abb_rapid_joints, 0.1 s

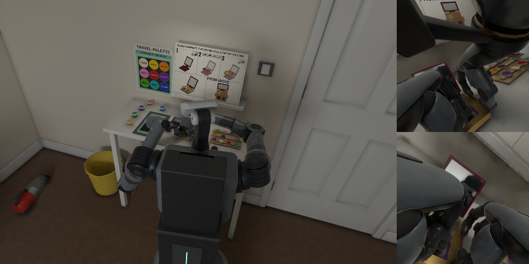R joints 79 21 -70 79 -141 91 -88, 588 83 11, 9 -1 -100, 93 -35 9, 10, tips 17 28 108, 25 64 109, 6 44 72, -13 41 64. L joints 13 24 -4 115 58 -69 -1, 579 133 22, 6 -50 -86, -83 45 -32, 0, tips 23 -44 81, 23 -47 124, 6 -44 75, -13 -40 67. Torso joints 480. Base. Camera -677 -52 1021, 79 7 -61, 13 -99 6
T_ROB_R: MoveAbsJ [79.5,21.3,-69.5,79.3,-141.2,91.0,-88.1], vmax, fine, tool0;
T_ROB_R: g_MoveTo 9.8;
T_ROB_R: Set_thumb [17.3,27.5,107.6];
T_ROB_R: Set_index [25.5,63.9,109.3];
T_ROB_R: Set_middle [5.6,43.9,71.6];
T_ROB_R: Set_ring [-13.2,40.6,63.7];
T_ROB_L: MoveAbsJ [13.1,24.2,-4.4,114.7,58.4,-68.6,-0.7], vmax, fine, tool0;
T_ROB_L: g_MoveTo 0.0;
T_ROB_L: Set_thumb [23.3,-43.7,80.7];
T_ROB_L: Set_index [23.5,-47.1,123.8];
T_ROB_L: Set_middle [5.6,-43.5,75.1];
T_ROB_L: Set_ring [-13.1,-40.2,67.1];
Set_torso [479.9];
Set_base [0.0,0.0,0.0];

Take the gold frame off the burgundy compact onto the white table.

T_ROB_R: MoveAbsJ [79.7,21.4,-69.4,79.4,-140.9,91.2,-88.2], vmax, fine, tool0;
T_ROB_R: g_MoveTo 0.0;
T_ROB_R: Set_thumb [17.9,30.9,106.9];
T_ROB_R: Set_index [25.5,58.9,107.5];
T_ROB_R: Set_middle [5.6,43.9,71.4];
T_ROB_R: Set_ring [-13.1,40.4,63.8];
T_ROB_L: MoveAbsJ [13.1,24.2,-4.6,114.5,58.3,-68.6,-0.7], vmax, fine, tool0;
T_ROB_L: Set_thumb [23.3,-44.3,80.7];
T_ROB_L: Set_index [23.3,-47.0,123.7];
T_ROB_L: Set_middle [5.6,-43.5,75.0];
T_ROB_L: Set_ring [-12.6,-39.8,67.2];
